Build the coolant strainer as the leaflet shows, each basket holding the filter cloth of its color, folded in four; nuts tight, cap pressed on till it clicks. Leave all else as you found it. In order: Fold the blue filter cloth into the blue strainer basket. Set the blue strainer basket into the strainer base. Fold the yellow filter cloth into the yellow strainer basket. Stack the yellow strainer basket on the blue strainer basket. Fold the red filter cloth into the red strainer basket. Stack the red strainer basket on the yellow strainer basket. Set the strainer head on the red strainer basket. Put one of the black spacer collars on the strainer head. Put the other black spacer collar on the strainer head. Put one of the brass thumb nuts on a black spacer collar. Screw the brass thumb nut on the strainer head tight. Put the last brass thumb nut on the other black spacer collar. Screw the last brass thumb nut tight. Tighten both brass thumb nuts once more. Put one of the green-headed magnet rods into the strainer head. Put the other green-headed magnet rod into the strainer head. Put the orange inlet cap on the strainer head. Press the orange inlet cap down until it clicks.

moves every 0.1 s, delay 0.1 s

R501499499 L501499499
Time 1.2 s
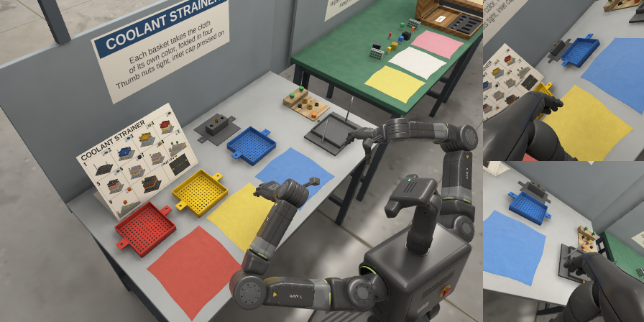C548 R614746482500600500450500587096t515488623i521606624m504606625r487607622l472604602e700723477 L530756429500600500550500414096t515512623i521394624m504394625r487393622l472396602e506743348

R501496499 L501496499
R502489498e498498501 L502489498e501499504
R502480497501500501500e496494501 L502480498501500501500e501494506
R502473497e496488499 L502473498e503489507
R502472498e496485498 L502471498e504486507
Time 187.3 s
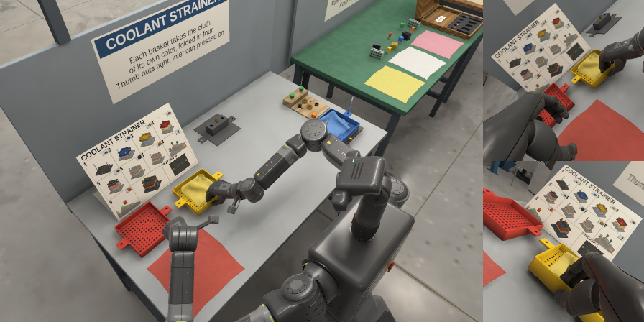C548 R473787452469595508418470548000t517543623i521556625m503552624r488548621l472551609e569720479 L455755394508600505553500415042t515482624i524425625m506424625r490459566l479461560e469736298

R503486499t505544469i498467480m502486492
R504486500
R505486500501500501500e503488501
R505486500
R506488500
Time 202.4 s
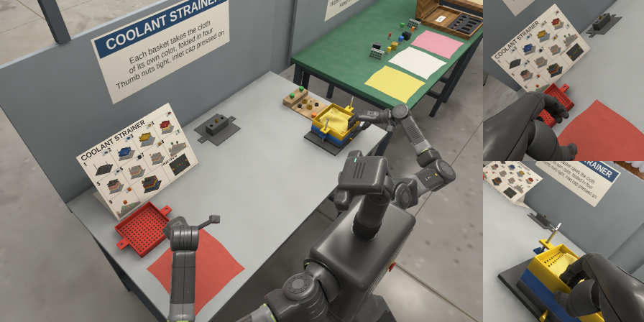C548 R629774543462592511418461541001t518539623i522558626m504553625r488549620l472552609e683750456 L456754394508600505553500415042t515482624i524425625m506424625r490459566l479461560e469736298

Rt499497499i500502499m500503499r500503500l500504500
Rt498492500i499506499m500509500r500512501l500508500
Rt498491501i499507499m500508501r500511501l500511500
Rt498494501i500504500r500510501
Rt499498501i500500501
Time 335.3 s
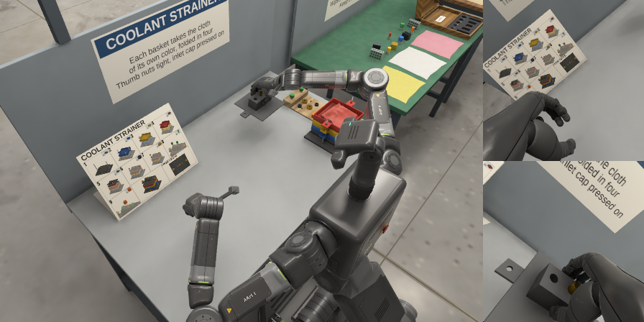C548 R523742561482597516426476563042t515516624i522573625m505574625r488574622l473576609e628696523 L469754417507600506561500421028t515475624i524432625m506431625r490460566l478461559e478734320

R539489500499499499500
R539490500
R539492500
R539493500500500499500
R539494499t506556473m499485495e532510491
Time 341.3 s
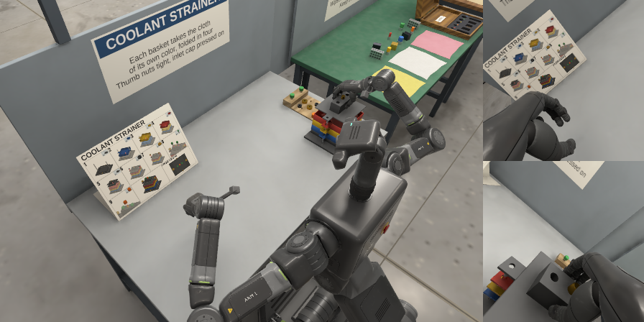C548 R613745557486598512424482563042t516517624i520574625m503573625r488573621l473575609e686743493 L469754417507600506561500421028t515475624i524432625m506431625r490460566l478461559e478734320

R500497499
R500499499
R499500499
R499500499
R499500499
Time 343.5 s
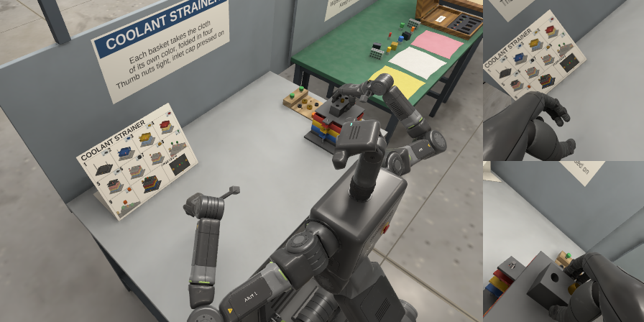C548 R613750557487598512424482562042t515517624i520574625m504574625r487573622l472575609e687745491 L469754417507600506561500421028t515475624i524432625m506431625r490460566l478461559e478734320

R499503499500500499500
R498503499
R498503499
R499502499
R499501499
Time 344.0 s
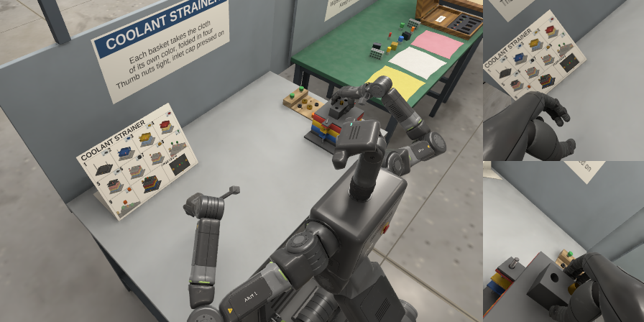C548 R613753557488598512424483562042t515517624i520574625m504573625r487573622l472575609e687747490 L469754417507600506561500421028t515475624i524432625m506431625r490460566l478461559e478734320

hold
hold
R499500500500500499500
hold
hold
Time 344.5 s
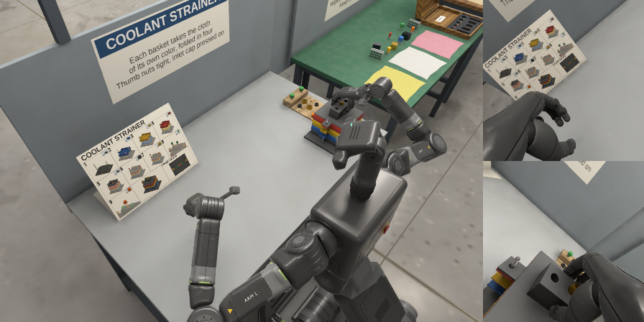C548 R613754557488598513424482562042t515517624i520574625m505573625r487573622l472575609e687747490 L469754416507600506561500421028t515475624i524432625m506431625r490460566l478461559e478734320

R499498500
R499499501t501546483i501477494m500489497r501494499l500498500
Rt499516497i501492499m500496499r500498500l500499500
Rt500499500i500501500m500501500r500501500l500501500
Rt500499500l500502500
Rt500499500i499502500m500502500r500502500l500503500
Rt500499499i499502500m500503500r500503500l500503500
Rt500494499i500508500m500508500r500508500l500507500
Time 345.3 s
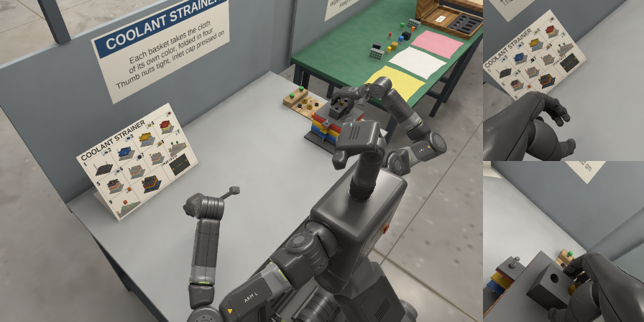C548 R613754557488598513424482562048t515513625i520576625m504575626r487575622l472577609e687747490 L469754416507600506561500421028t515475624i524432625m506431625r490460566l478461559e478734320

Rt500490499i501513500m500512500r500512500l500509500
Rt500494500i501510500m500508500r500509500l500506500
Rt500500501i501503500m500503500r500503500l500504500
Ri501498500m500499500
R499498500i501497500
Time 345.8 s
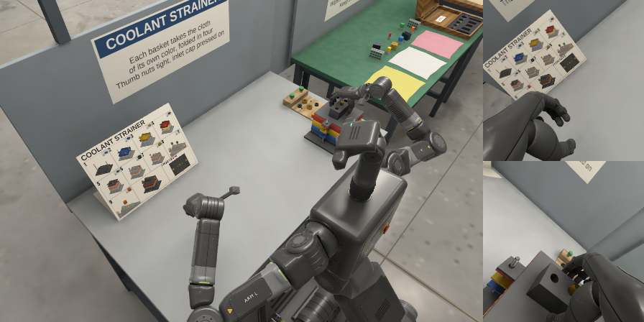C548 R613754557488598513424483562065t515506624i521587625m504586626r487586622l472586609e687747490 L469754416507600506561500421028t515475624i524432625m506431625r490460566l478461559e478734320

R499496500t500502500i500498500
R499489500
R499482500
R499477499
R499476499
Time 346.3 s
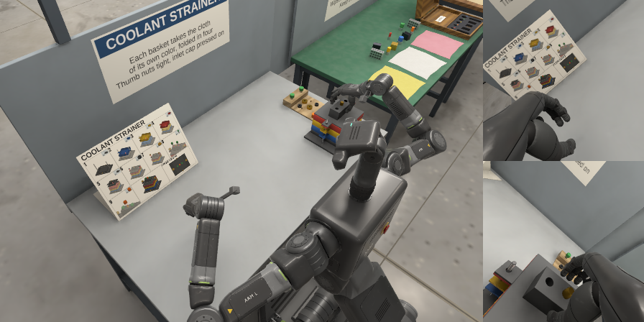C548 R613749557488598513424483562060t515509625i521584625m504585626r487585622l472587609e687745491 L469754416507600506561500421028t515475624i524432625m506431625r490460566l478461559e478734320

R498474500e494491511
R496473500
R493472500
R490474500
R487480500t500501500i500499500m500499500
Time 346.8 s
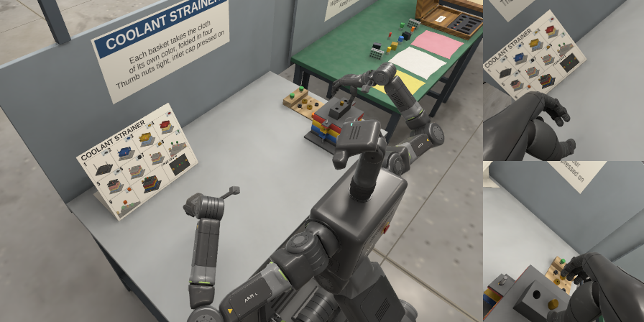C548 R611736557488598513424483562060t515509624i521584625m504585626r487585622l472587609e684739497 L469754416507600506561500421028t515475624i524432625m506431625r490460566l478461559e478734320

R485490499499500499500t499500500i501500500r500499500l500499500
R481496498499501499500t500507500i500497500m500498500
R476498498498501499500t500502500i500498500r500498500l500498500
R470498497498502499500t501508500i500495500m500497500
R466498496498502499500t500499500i500499500r500498500l500498500
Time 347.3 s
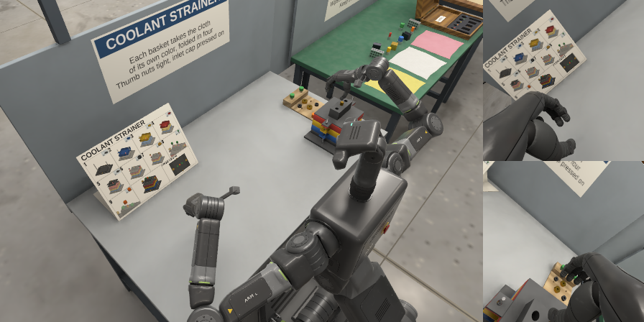C548 R602732556490599511424485563055t515513625i521582625m504583626r487583622l473585609e681731502 L469754416507600506561500421028t515475624i524432625m506431625r490460566l478461559e478734320

R462499494498502499500t500499500
R459499494498502499500t500498500i500499500m500499500r500498500l500498500
R456499495498502499500i500499500l500499500
R455499495498501499500i500499500r500498500l500499500
R457499495498501498500t500506499i500497499m500498499l500499500
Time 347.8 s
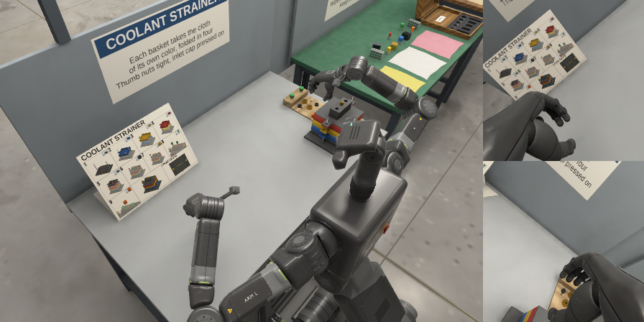C548 R583732554492599508426489567052t515513625i521580626m504581626r487581622l473583609e674719509 L469754416507600506561500421028t515475624i524432625m506431625r490460566l478461559e478734320

R459499495498502498500t500502500i500499500r500498500e471469514
R460500496t500507500i500496500m500497500l500499500e473471511
R462501496t500499500i500500501m500499500l500499500
R463503496499500500500
R464505497499500499500t500498500i500501500m500499500r500499500l500499500
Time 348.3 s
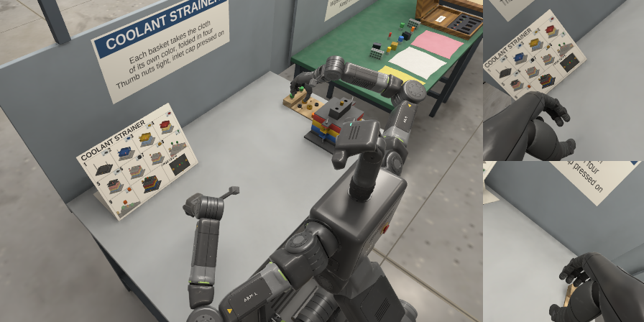C548 R563732552495600505427492568045t515518624i521577626m504578625r487579622l473581609e660705516 L469754416507600506561500421028t515475624i524432625m506431625r490460566l478461559e478734320

R465507497499500499500
R466509497499500499500i500499499m499500500r500498500l500498500
R467510497t500501500i500499500m500499500
R467511498m499500500
R469512498499500499500t500506500i500497500m500498500e471491504
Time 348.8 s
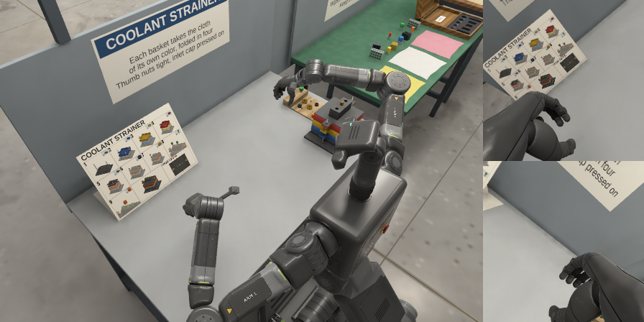C548 R546737550497600503427495568046t515516624i521577625m504577625r487577622l473579609e645698520 L469754416507600506561500421028t515475624i524432625m506431625r490460566l478461559e478734320

R471512498t500501500i500499500l500499500e471492503
R473512498t500505500i500497500e471493502
R474513498500500500500t500499500i500500501r500499500e473497502
R475513498i500501500
R476513499499500499500i500501500l500499500
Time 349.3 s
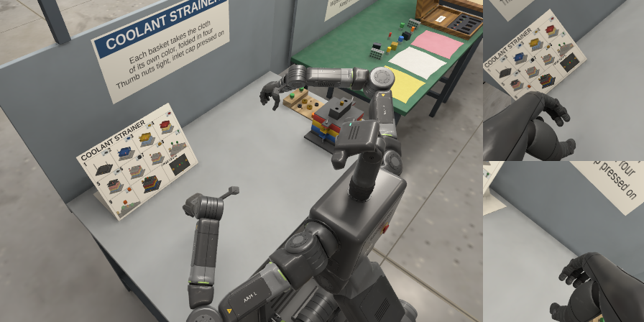C548 R531744549498600502427497568040t515520624i521575626m504576625r487577622l473579609e630694522 L469754416507600506561500421028t515475624i524432625m506431625r490460566l478461559e478734320

R477512499i500500499
R478512499i500499500m500499500r500499500
R479513499500500500500
R480512499m500501500l499499500
R480512499499500500500t500501500i500499500m500499500
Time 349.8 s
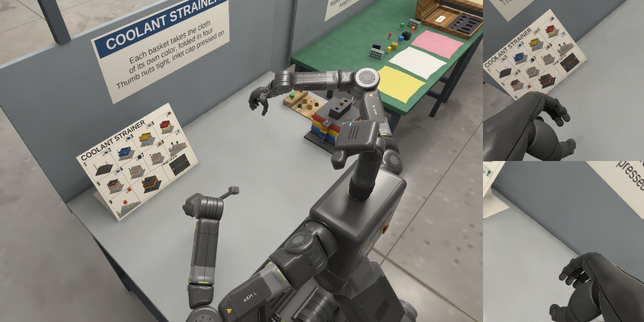C548 R520750549500600501427499568041t515519624i521575626m504575625r487576622l473578609e618695523 L469754416507600506561500421028t515475624i524432625m506431625r490460566l478461559e478734320

R482511499
R489507499m500499500
R497502500500500500500
R501499500
hold
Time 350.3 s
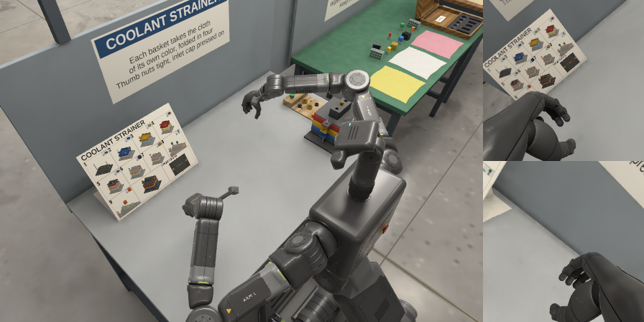C548 R513754549500600500427500568040t515519624i521574626m504574625r487576622l472577609e610697522 L469754416507600506561500421028t515475624i524432625m506431625r490460566l478461559e478734320

hold
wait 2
R503499501
R504499501
hold
hold
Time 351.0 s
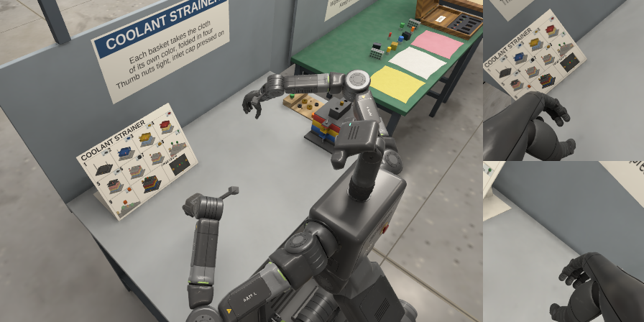C548 R514755549500600500427500568040t515519624i521574626m504574625r487576622l472577609e610698523 L469754416507600506561500421028t515475624i524432625m506431625r490460566l478461559e478734320

hold
Rt500499500i500501500
Rt500494501i500507501m500504501r500496498
Rt500484502i501518502m501513502r501482489l502489498
Rt500475500i502526500m502524501r502468471l505471486
Rt500475497i503524497m502527499r502470454l507462464
Rt500483497i502514497m502520498r502482460l505474457
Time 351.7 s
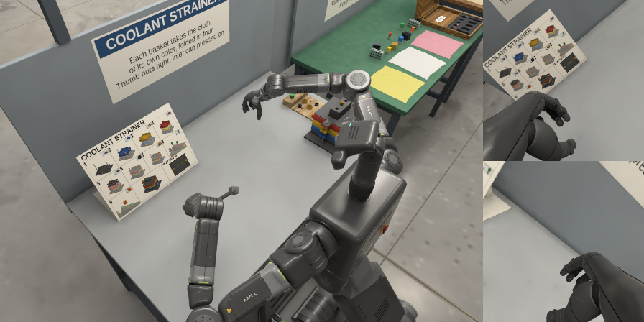C548 R514755549500600500427500568070t515505626i522592628m505587627r488557610l474564606e610698523 L469754416507600506561500421028t515475624i524432625m506431625r490460566l478461559e478734320

Rr501495477
hold
Rr500500498
Rr500500498l500500498 B500498500
Rr500500498 B499492500
